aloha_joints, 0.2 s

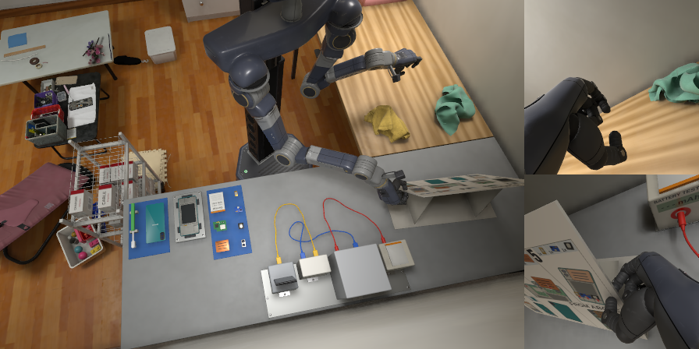R joints -15 39 -7 72 14 -62 89, 649 68 141, 25 87 -43, 74 -46 -50, 0, tips 18 37 106, 19 51 108, 6 44 67, -10 40 59, -21 40 54. L joints 51 -8 -18 138 -39 -72 29, 292 479 188, 16 48 -87, -26 -82 -50, 17, tips 17 -25 106, 17 -69 108, 6 -44 74, -10 -40 66, -21 -39 59. Torso joints 576. Base. Camera 626 -586 1157, -33 25 -91, 63 78 -1
[0.884, -0.144, -0.316, 2.411, -0.684, -1.254, 0.512, 0.18, 0.017, -0.025, 0.106, 0.017, -0.069, 0.108, 0.006, -0.044, 0.074, -0.010, -0.040, 0.066, -0.021, -0.039, 0.059, -0.260, 0.687, -0.122, 1.253, 0.252, -1.075, 1.546, 0.00, 0.018, 0.037, 0.106, 0.019, 0.051, 0.108, 0.006, 0.044, 0.067, -0.010, 0.040, 0.059, -0.021, 0.040, 0.054, 0.576, 0.000, 0.000, 0.000]

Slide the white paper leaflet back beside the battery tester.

[0.884, -0.145, -0.317, 2.411, -0.684, -1.254, 0.512, 0.17, 0.017, -0.024, 0.106, 0.017, -0.070, 0.108, 0.006, -0.044, 0.074, -0.010, -0.040, 0.067, -0.021, -0.039, 0.059, -0.220, 0.601, -0.112, 1.391, 0.270, -1.136, 1.513, 0.00, 0.019, 0.047, 0.100, 0.021, 0.042, 0.101, 0.006, 0.044, 0.064, -0.010, 0.041, 0.057, -0.021, 0.041, 0.052, 0.576, 0.000, 0.000, 0.000]
